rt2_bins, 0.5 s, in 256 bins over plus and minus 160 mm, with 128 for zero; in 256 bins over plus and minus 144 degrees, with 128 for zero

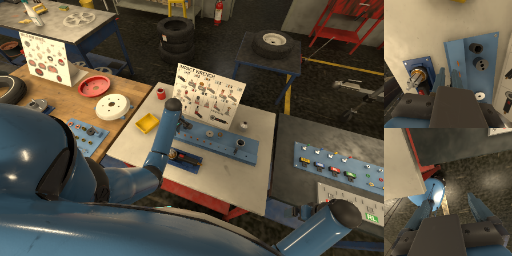R 292 -366 961, 0 0 -100, 0 -100 0, 94. L 513 280 944, 1 5 -100, 93 -37 0, 17. Base. Camera 90 35 1708, 52 18 -83, 34 -94 1

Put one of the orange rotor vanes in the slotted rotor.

0 128 128 128 128 128 128 0 152 133 110 126 129 145 208 128 128 128
